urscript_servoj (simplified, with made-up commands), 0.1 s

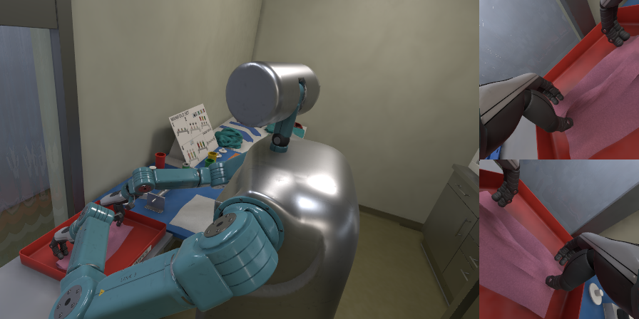R joints 46 22 -55 83 20 -65 43, 567 -119 33, 2 0 -100, 99 12 2, 37, tips 15 21 124, 21 73 125, 4 72 125. L joints 51 15 -65 80 15 -71 61, 557 65 31, 1 0 -100, -100 -1 -1, 43, tips 15 -18 125, 21 -76 126, 4 -76 125. Torso joints 381. Base. Camera 1 558 724, 19 -89 -41, -94 -29 17
right: servoj([0.8029, 0.3804, -0.9600, 1.4493, 0.3439, -1.1315, 0.7579])
right: rq_move(157)
right: set_thumb([0.015, 0.021, 0.124])
right: set_index([0.021, 0.073, 0.125])
right: set_middle([0.004, 0.072, 0.125])
left: servoj([0.8956, 0.2673, -1.1430, 1.3997, 0.2691, -1.2408, 1.0626])
left: rq_move(142)
left: set_thumb([0.015, -0.018, 0.125])
left: set_index([0.021, -0.076, 0.126])
left: set_middle([0.004, -0.076, 0.125])
set_torso([0.381])
set_base([0.000, 0.000, 0.0000])

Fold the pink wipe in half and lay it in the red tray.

right: servoj([0.8002, 0.3739, -0.9625, 1.4337, 0.3389, -1.1193, 0.7576])
right: set_middle([0.004, 0.073, 0.125])
left: servoj([0.8975, 0.2712, -1.1590, 1.3936, 0.2711, -1.2283, 1.0752])
left: rq_move(141)
